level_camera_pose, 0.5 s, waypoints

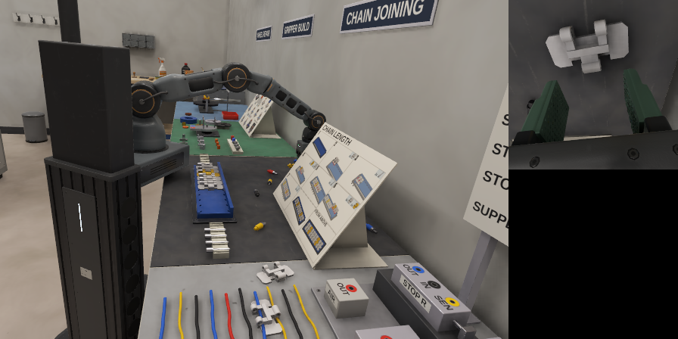R 246 400 1222, 0 100 0, 96 0 27, 56. Base. Camera 456, 3 33 94, 100 -8 0
R561600556500600500596500527056 B500500500

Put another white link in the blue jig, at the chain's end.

R560609562500600500596500527016
